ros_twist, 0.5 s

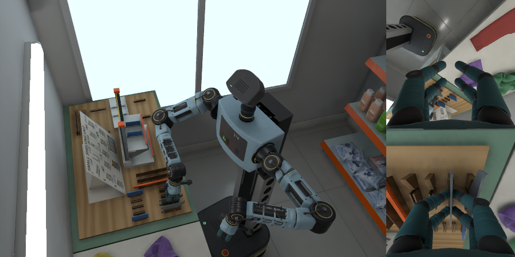R 417 -54 68, 15 -4 -99, 26 97 0, 0, tips 18 -5 131, 19 8 131, -19 7 131, -19 -6 131. L 357 313 250, 7 -11 -99, 87 49 0, 15, tips 19 15 131, 19 -16 131, -19 -15 131, -19 16 131. Base. Camera 852 808 1611, -37 -58 -73, -85 52 2

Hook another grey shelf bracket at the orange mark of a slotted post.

right_twist: {linear: {x: 0.001, y: 0.000, z: 0.078}, angular: {x: 0.00, y: 0.00, z: 0.00}}
right_gripper: {position: 0.000}
right_thumb: {thumb_x: 0.000, thumb_y: 0.000, thumb_z: 0.000}
right_index: {index_x: 0.000, index_y: 0.000, index_z: 0.000}
right_middle: {middle_x: 0.000, middle_y: 0.000, middle_z: 0.000}
right_ring: {ring_x: 0.000, ring_y: 0.000, ring_z: 0.000}
left_twist: {linear: {x: 0.000, y: 0.000, z: 0.000}, angular: {x: 0.00, y: 0.00, z: 0.00}}
left_gripper: {position: 0.015}
left_thumb: {thumb_x: 0.000, thumb_y: 0.000, thumb_z: 0.000}
left_index: {index_x: 0.000, index_y: 0.000, index_z: 0.000}
left_middle: {middle_x: 0.000, middle_y: 0.000, middle_z: 0.000}
left_ring: {ring_x: 0.000, ring_y: 0.000, ring_z: 0.000}
cmd_vel: {linear: {x: 0.000, y: 0.000}, angular: {z: 0.000}}
